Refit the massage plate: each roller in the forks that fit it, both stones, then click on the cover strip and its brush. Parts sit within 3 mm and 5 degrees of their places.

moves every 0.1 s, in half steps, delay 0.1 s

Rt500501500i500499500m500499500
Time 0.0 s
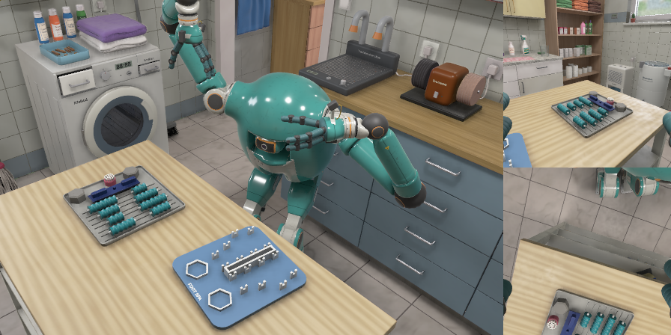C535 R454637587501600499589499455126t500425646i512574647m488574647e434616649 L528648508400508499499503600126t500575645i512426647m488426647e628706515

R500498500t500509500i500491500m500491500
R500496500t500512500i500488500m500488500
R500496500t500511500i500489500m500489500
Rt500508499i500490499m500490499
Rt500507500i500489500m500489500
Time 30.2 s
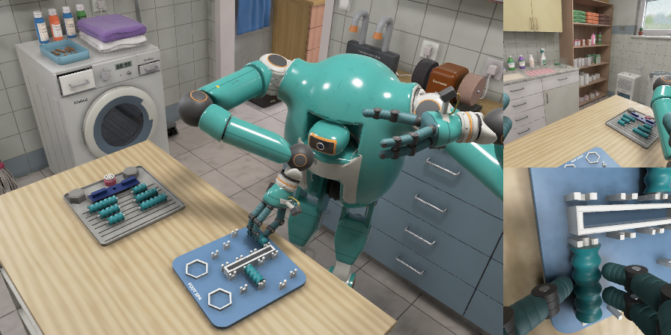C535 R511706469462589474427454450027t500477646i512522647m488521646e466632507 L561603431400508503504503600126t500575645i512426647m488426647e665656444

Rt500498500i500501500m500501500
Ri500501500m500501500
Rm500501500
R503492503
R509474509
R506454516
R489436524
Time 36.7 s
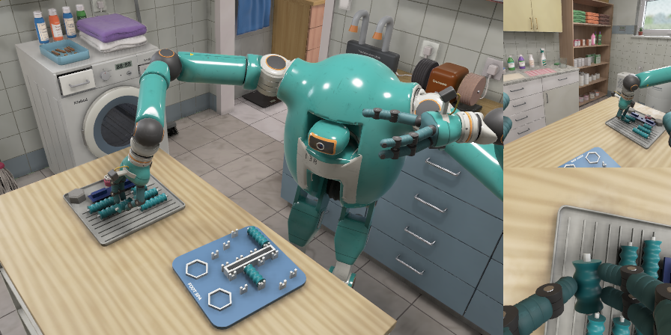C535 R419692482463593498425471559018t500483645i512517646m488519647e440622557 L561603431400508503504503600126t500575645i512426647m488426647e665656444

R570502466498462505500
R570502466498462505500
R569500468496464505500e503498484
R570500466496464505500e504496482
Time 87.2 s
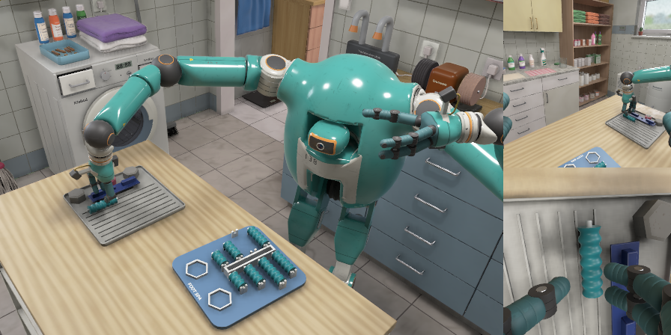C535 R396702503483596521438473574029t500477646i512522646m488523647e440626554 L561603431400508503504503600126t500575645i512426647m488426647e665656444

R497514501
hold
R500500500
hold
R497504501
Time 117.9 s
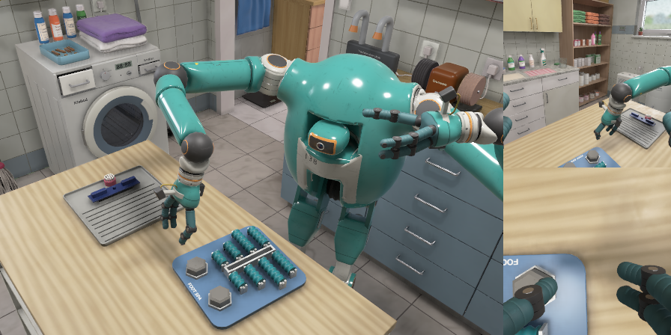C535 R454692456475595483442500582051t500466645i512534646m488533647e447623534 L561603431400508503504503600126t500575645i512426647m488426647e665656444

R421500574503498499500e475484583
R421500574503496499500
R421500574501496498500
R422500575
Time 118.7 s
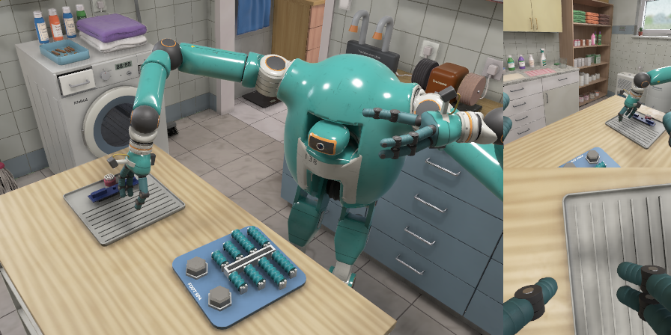C535 R420692489478596483438500579051t500466645i512534646m488533647e440619570 L561603431400508503504503600126t500575645i512426647m488426647e665656444

R421500572501498498500
R421500572501496498500
R421500574
R427510568503498499500
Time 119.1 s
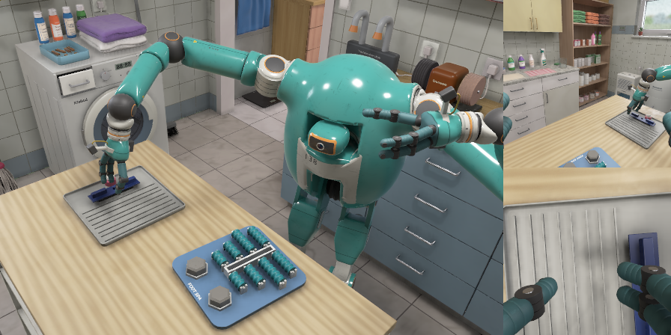C535 R400692507479596483437500577051t500466645i512534646m488533647e442617584 L561603431400508503504503600126t500575645i512426647m488426647e665656444

R435526561503496499500
R452540542e498504504
R477542522
R494530504
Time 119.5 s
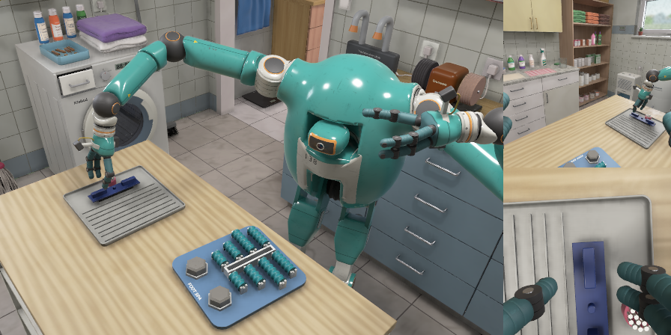C535 R390698517480597483435500576051t500466645i512534646m488533647e442618585 L561603431400508503504503600126t500575645i512426647m488426647e665656444

R500516500
hold
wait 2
R500502500t500508500i500492500m500492500
R498504499t500512500i500488500m500488500
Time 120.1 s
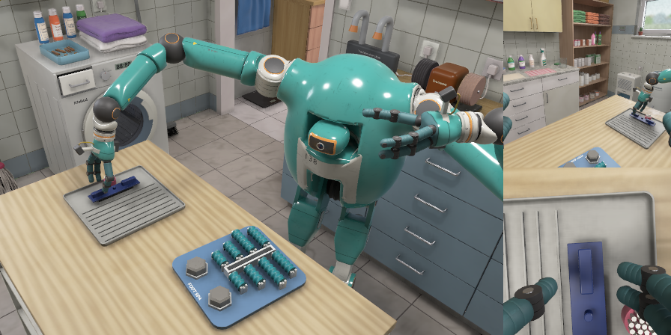C535 R390701517480597484435500576050t500466645i512534646m488533647e442619584 L561603431400508503504503600126t500575645i512426647m488426647e665656444

R498506499t500512500i500488500m500488500
R501506498t500505500i500496500m500496500
R501506498498498499500t500507499i500495499m500494499
R501506498t500503500i500497500m500497500
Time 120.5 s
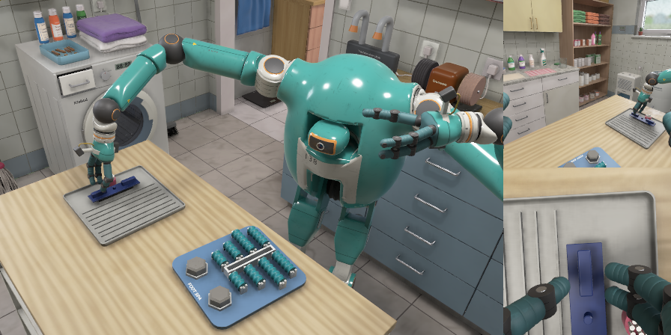C535 R390702517480597484435500576028t500477645i512523647m488522647e442619584 L561603431400508503504503600126t500575645i512426647m488426647e665656444

R498508499t500504500i500495500m500495500
R500510500t500503500i500498500m500498500
R500516500t500513496i500491497m500490497
R500520500t500503499i500497499m500497499
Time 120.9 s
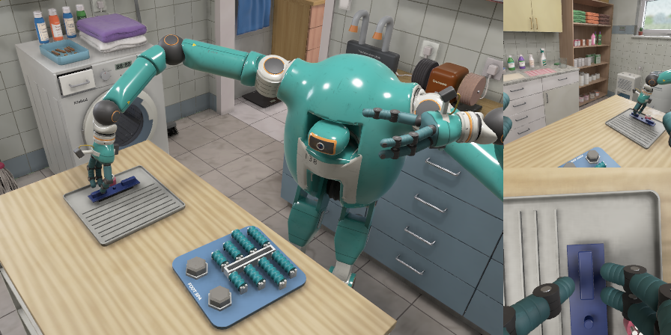C535 R390704517480597483435500576020t500481645i512519646m488518647e441620584 L561603431400508503504503600126t500575645i512426647m488426647e665656444

Rt500497501i500500501m500501501
Rt500492503
Rt500493503
Rt500498501
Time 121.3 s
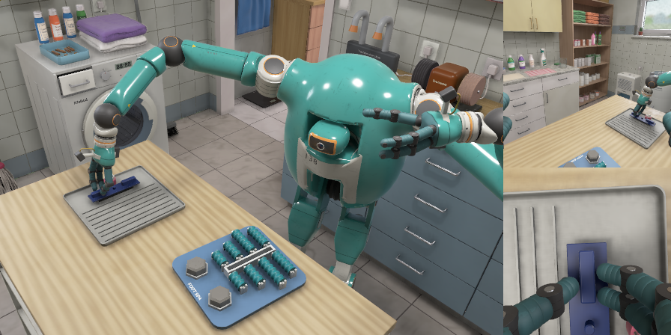C535 R390707517481597483435500576018t500482645i512517646m488517647e441621583 L561604431400508503504503600126t500575645i512426647m488426647e665656444

R500500500m500501500
hold
Rt500506500i500495500m500495500
hold
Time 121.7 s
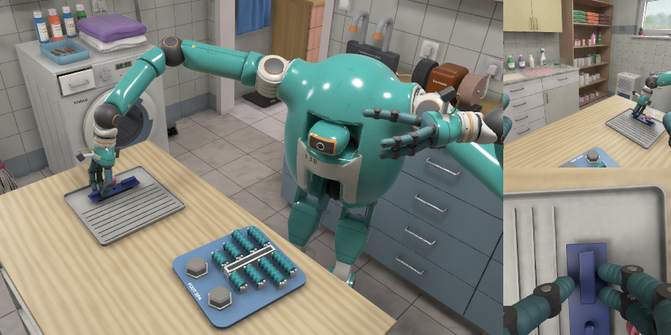C535 R390707517480597483435500576019t500481646i512518647m488517647e441621583 L561603431400508503504503600126t500575645i512426647m488426647e665656444

Rt500506500i500495500
Ri500494500m500495500
Rt500501499i500499500m500494500
Rt500503498i500498499m500499499
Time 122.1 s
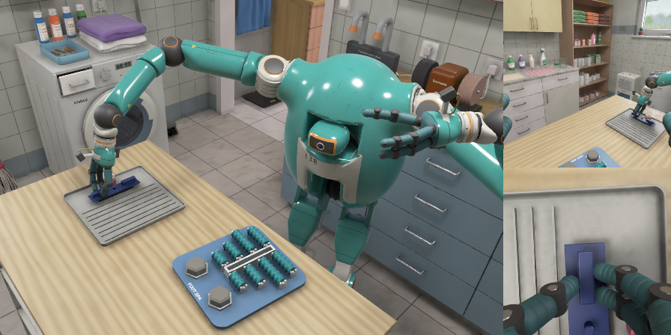C535 R390706517480597483435500576011t500485647i512513647m488513647e441621583 L561603431400508503504503600126t500575645i512426647m488426647e665656444

Rt500514494i500491496m500492496
Rt500524488i500483492m500485492
Rt500529484i500478489m500478490
hold
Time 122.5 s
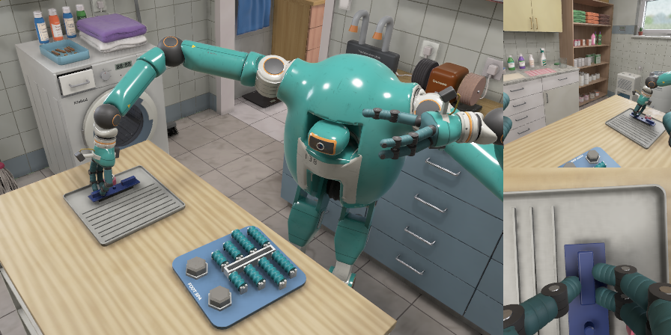C535 R390707517480597483435500576008t500487645i512512647m488512646e441621583 L561603431400508503504503600126t500575645i512426647m488426647e665656444

R500490500i500478489
R500476500m500479490
R507456494
R519440487
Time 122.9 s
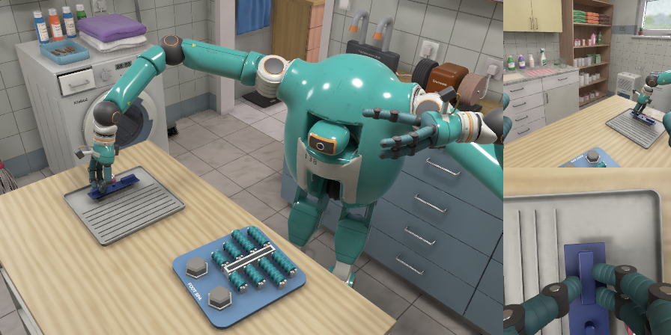C535 R390702517480597483435500576007t500488645i512512646m488512646e442619584 L561603431400508503504503600126t500575645i512426647m488426647e665656444

R538440473502500501500
R561458457502502501500
R578478443
R584492439500502500500
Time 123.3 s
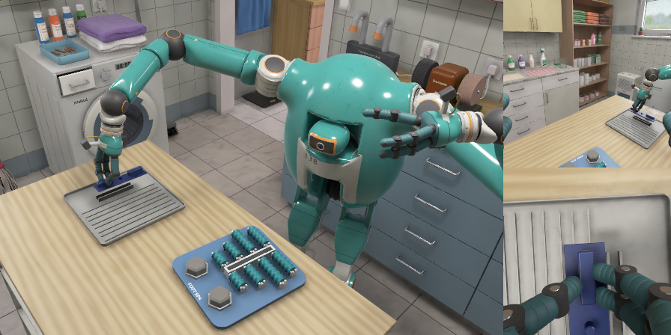C535 R402692508480597483435500576007t500488645i512512646m488512646e442617584 L561603431400508503504503600126t500575645i512426647m488426647e665656444

R584498441500504500500
R585500442e494500460
R586500440501502498500e495500454
R584500439501502498500e494504449
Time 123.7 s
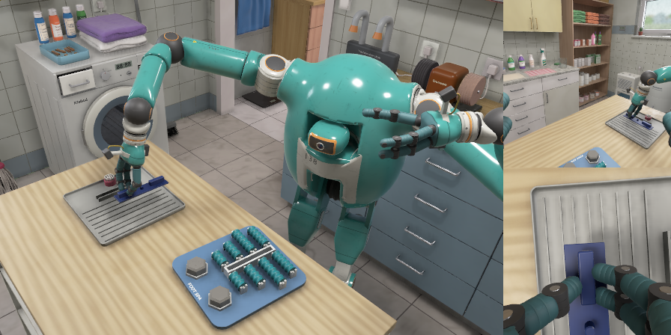C535 R419692496480597484437500577007t500488645i512512646m488512646e441617579 L561603431400508503504503600126t500575645i512426647m488426647e665656444

R584502441500502500500
R586502440500502500500
R584496439498504499500
R584500441
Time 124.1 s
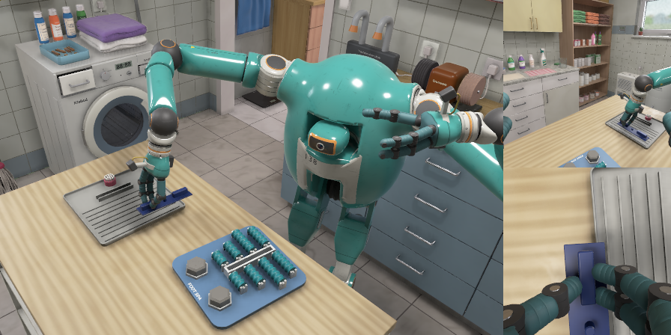C535 R437692483480597484438500579007t500488645i512512646m488512646e440619566 L561603431400508503504503600126t500575645i512426647m488426647e665656444

R586500440501502498500
R584500439500502500500e515504419
R584500439500502500500t500526485m500478489
R586500440500502500500
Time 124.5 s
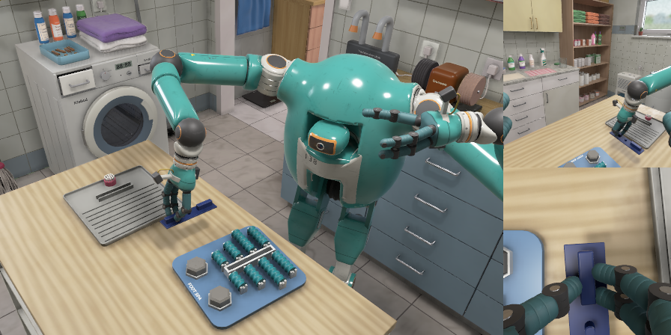C535 R456692470480597484440500580007t500488645i512512646m488512646e442621550 L561603431400508503504503600126t500575645i512426647m488426647e665656444

R584500441500502500500
R584498441498502499500
R584500439500502500500
R586500440500502500500
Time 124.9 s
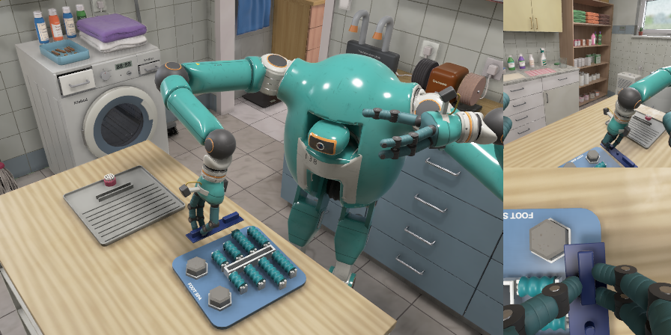C535 R474692456480597484441501581007t500488645i512512646m488512646e448623532 L561603431400508503504503600126t500575645i512426647m488426647e665656444

R584500441498504499500
R578502445e555502431
R561510457
R535520476500500500500
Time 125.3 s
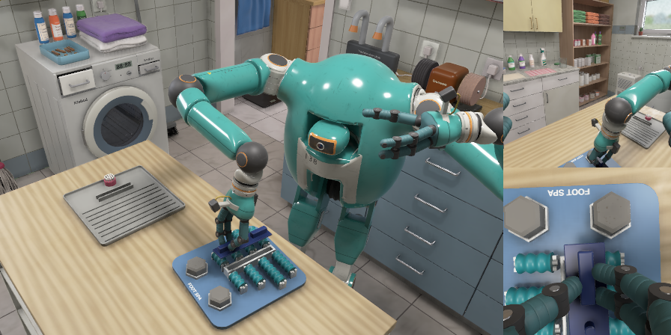C535 R492693444480597485443501582007t500488645i512512646m488512646e459624514 L561603431400508503504503600126t500575645i512426647m488426647e665656444

R513524491
hold
hold
hold
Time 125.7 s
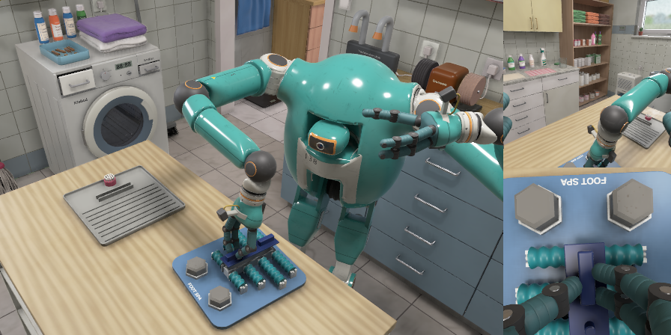C535 R494696442479597485443501582007t500488645i512512646m488512646e463626510 L561603431400508503504503600126t500575645i512426647m488426647e665656444

hold
R501510498508502501500
R502518496514504502500
R504520495510504502500
R503518499504502502500
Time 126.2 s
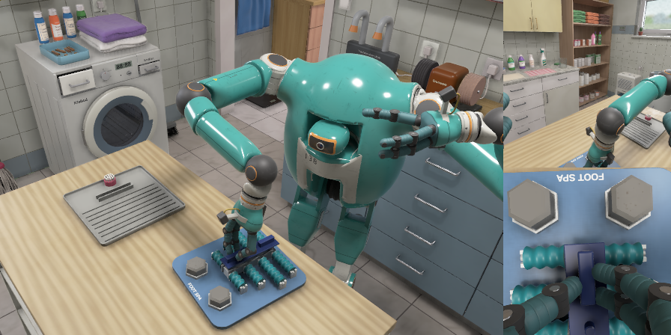C535 R495699441478597491444495583007t500488645i512512646m488512646e467628507 L561603431400508503504503600126t500575645i512426647m488426647e665656444

R500518500
R500516500
R500510500
hold
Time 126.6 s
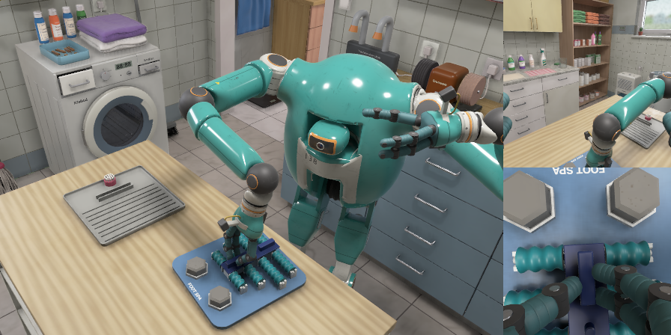C535 R495702441478597492445494583007t500488645i512512646m488512646e467630507 L561603431400508503504503600126t500575645i512426647m488426647e665656444

hold
R500496500
R500488500
R500480500498500504500
R502478501498500505500
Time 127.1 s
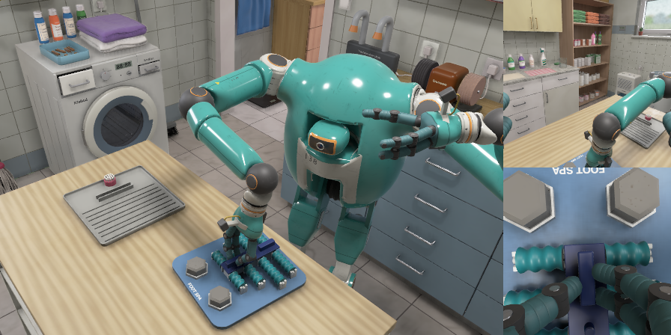C535 R495701441478597492445494583007t500488645i512512646m488512646e467629507 L561604431400508503504503600126t500575645i512426647m488426647e665656444

R502482501498500505500t500526486i500477489m500478489
R500486500498500505500
hold
R500498500499500502500
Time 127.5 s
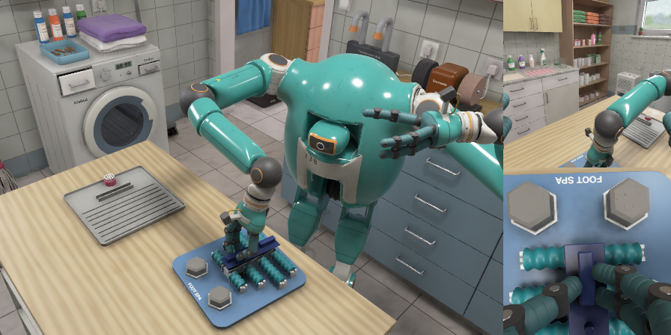C535 R495697441474596490445493583007t500488645i512512646m488512646e467626506 L561603431400508503504503600126t500575645i512426647m488426647e665656444

hold
hold
R500506500502500496500
R500514500503500493500
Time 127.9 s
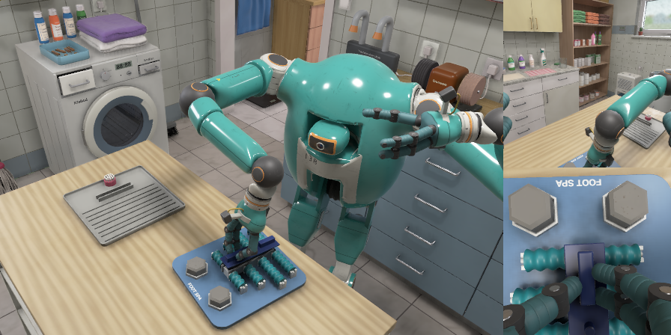C535 R495697441473596490445493583007t500488645i512512646m488512646e467626506 L561603431400508503504503600126t500575645i512426647m488426647e665656444

R500518500
R500518500
R500518500
R500516500
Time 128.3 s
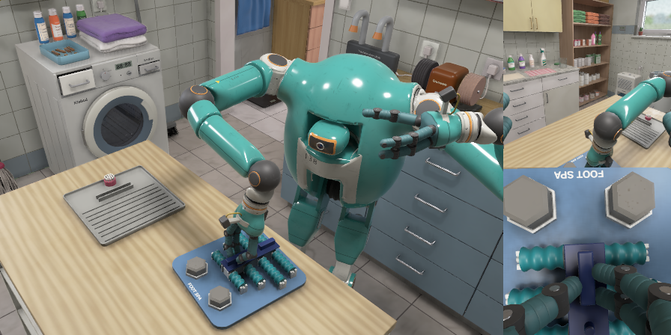C535 R495700441476597491445494583007t500488645i512512646m488512646e467629507 L561603431400508503504503600126t500575645i512426647m488426647e665656444

hold
R502504501
hold
hold
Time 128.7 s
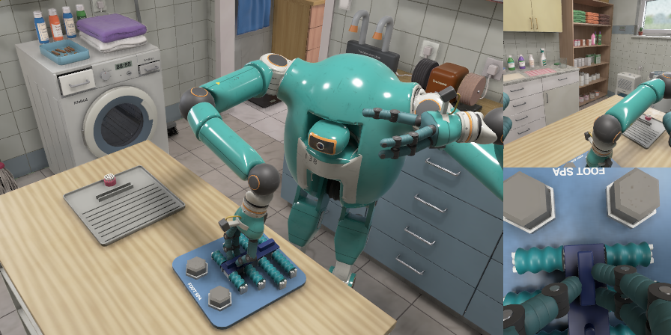C535 R495702441476597492445494583007t500488645i512512646m488512646e467630506 L561603431400508503504503600126t500575645i512426647m488426647e665656444

R502496501
R500488500
R500480500498500504500
R500478500496500505500
R502482501496500505500
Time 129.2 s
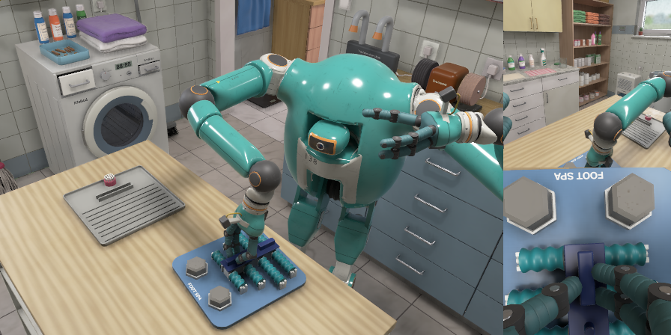C535 R495699441475596491445493583007t500488645i512512646m488512646e467628506 L561603431400508503504503600126t500575645i512426647m488426647e665656444

R502486501498500505500
hold
hold
hold
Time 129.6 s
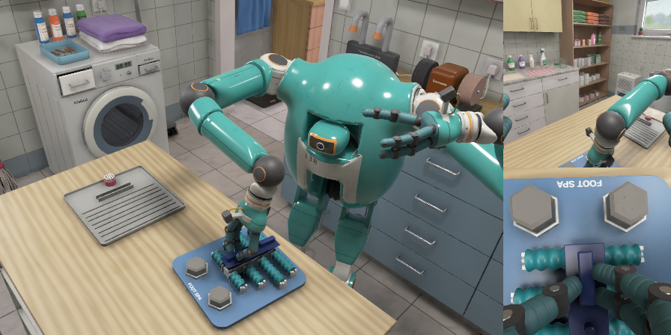C535 R495697441472595489445493583007t500488645i512512646m488512646e467626506 L561603431400508503504503600126t500575645i512426647m488426647e665656444

R499508502502500496500
R497514501504500491500
R498518499
R500516500
R500518500
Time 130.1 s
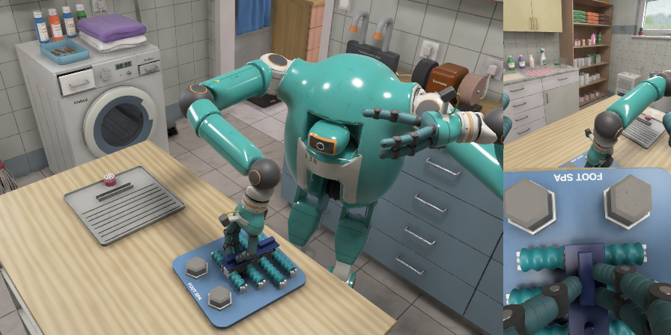C535 R495699441476597491445494583007t500488645i512512646m488512646e467628507 L561603431400508503504503600126t500575645i512426647m488426647e665656444

R500516500
hold
R502504501
hold
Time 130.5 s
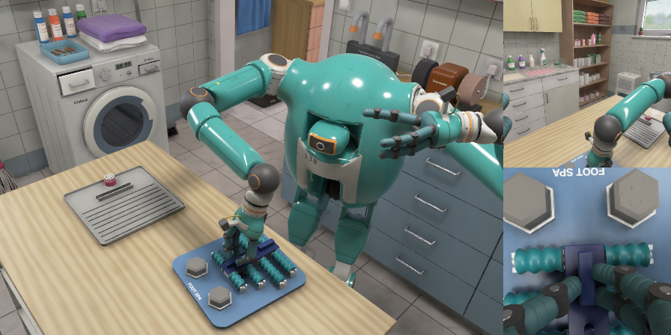C535 R495702441476597491445494583007t500488645i512512646m488512646e467630507 L561603431400508503504503600126t500575645i512426647m488426647e665656444

hold
R500504500
hold
R501504498
Rt500525487i500477488
hold
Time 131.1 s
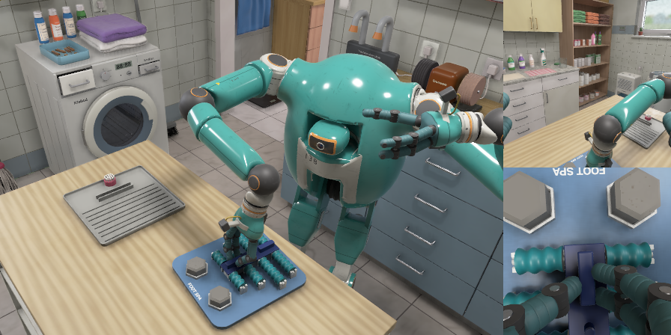C535 R495702441476597491445494583007t500488645i512512646m488512646e467630506 L561603431400508503504503600126t500575645i512426647m488426647e665656444

hold
Rt500513494i500488495m500488495
Rt500501500i500500501m500499500
Rt500499500i500502500m500501500
Rt500498500i500503500m500503500
Rt500498499
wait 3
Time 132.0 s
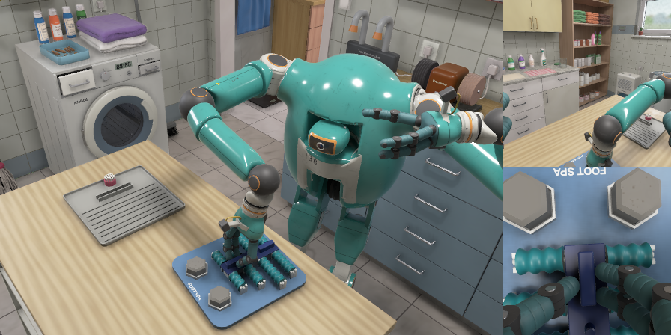C535 R495702441476597491445494583013t500484645i512515647m488514646e467630506 L561603431400508503504503600126t500575645i512426647m488426647e665656444

R502500501501500498500
R506496505502500495500m500502501
R517496512505500485500
R526498520509500475500m500501500
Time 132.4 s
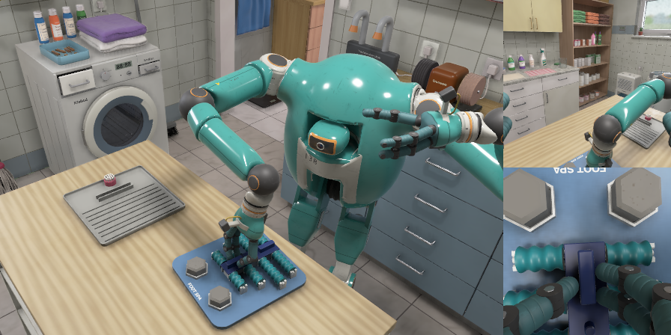C535 R495702442478597492445494583014t500484645i512515647m488515646e467630507 L561603431400508503504503600126t500575645i512426647m488426647e665656444

R529500524510500474500t500499501
R526500520509500475500
R520502514506500481500i500501500
R510510507505500489500
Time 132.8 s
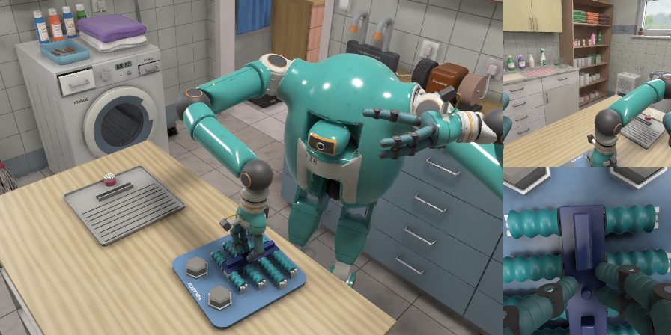C535 R502702446497600498444500583015t500483646i512515647m488516646e464633510 L561603431400508503504503600126t500575645i512426647m488426647e665656444

R503516503
R502520501
R501528503
R501534503
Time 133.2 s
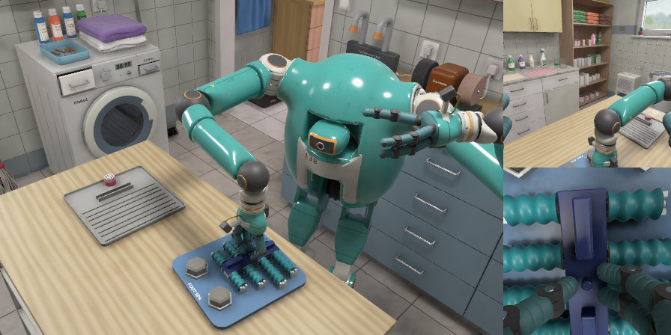C535 R503703447500600499444501583015t500484645i512517646m488516646e464634510 L561603432400508503504504600126t500575645i512426647m488426647e665656444

R501536503m500500501
Ri500500501m500501501
R499502497500500500500t500503499i500497500m500497500 L498502495
Rt500507498i500494499m500494499
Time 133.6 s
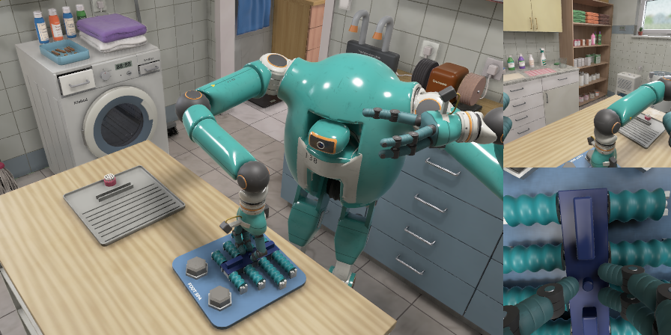C535 R503703447500600499444501583015t500484645i512517646m488517646e464634510 L561604432400508503504503600126t500575645i512426647m488426647e665656444

Rt500510496i500492497m500493497
Ri500492498m500493498
Rt500506498m500495499
hold
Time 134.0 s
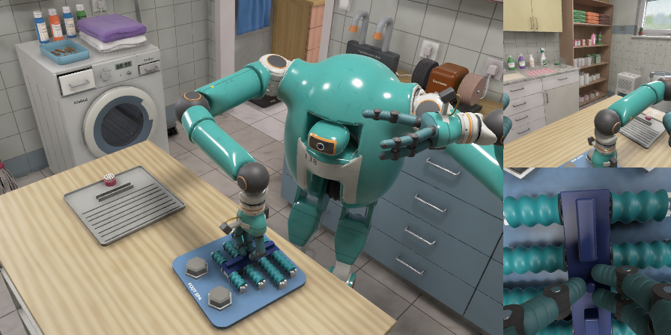C535 R503703446500600499444501583003t500491642i512511644m488511644e464634510 L561604431400508503504503600126t500575645i512426647m488426647e665657444

R497498501t500501500i500502500m500501500
R499494502t500490502i500511502m500510501
R499490502t500482503i500518503m500517502
R500488500t500482502i500517502m500516502
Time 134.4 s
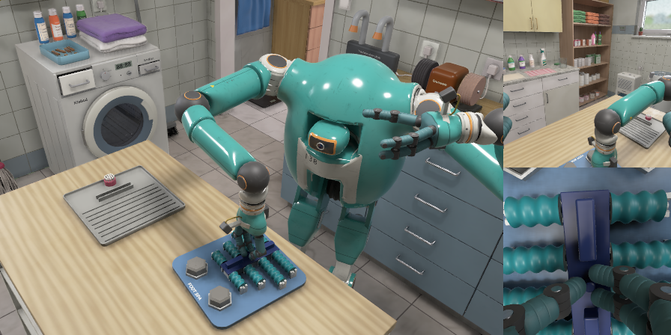C535 R503703446500600499444501583005t500489643i512511644m488512645e463634510 L561604431400508503504504600126t500575645i512426647m488426647e665656444

R498478499i500511501
R495464502
R483458514500504500500
R468464527500512500500
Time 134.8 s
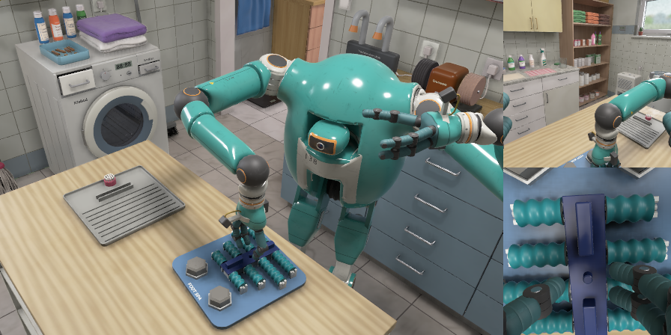C535 R502697446500600499444501583038t500472645i512527646m488527646e463631510 L561604431400508503504503600126t500575645i512426647m488426647e665656444

R449478540500522500500m500501500
R435492552501530498500
R424500560501534498500
R419502562502534501500
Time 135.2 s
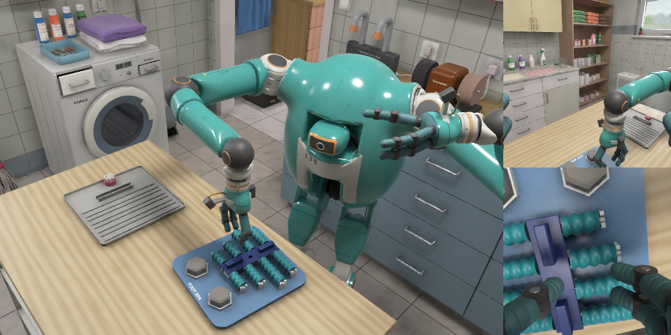C535 R490692457501600498461502592039t500471645i512528646m488528647e452627525 L561604431400508503504503600126t500575645i512426647m488426647e665657444

R416502565502534501500
R418502566500534500500
R418500566500534500500
R418500564503534499500e476482581
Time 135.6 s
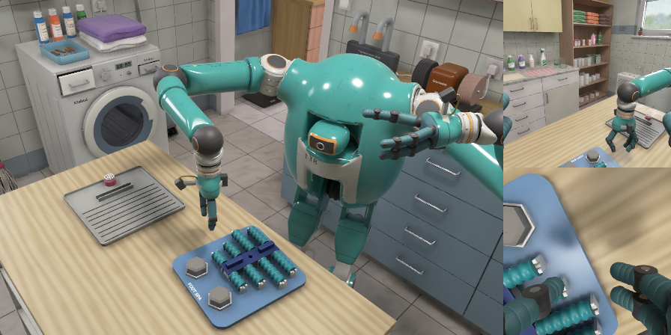C535 R472692471500600498485502599039t500471645i512528646m488528647e443625543 L561604431400507503504503600126t500575645i512426647m488426647e665657444

R418502564503534499500
R418500564500534500500
R419504567500534500500
R416500565500536500500
